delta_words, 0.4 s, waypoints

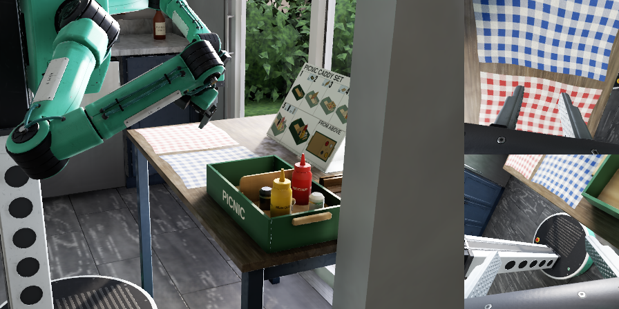R -115 343 1304, -26 65 71, 81 55 -20, 110. L -82 475 1813, -1 100 1, -93 -1 -36, 45. Base. Camera 630, 0 33 94, 100 -1 0

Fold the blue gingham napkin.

R right 45 down 45 away 140 tipaway 5 ccw 13 tipright 1 L right 0 B500500500
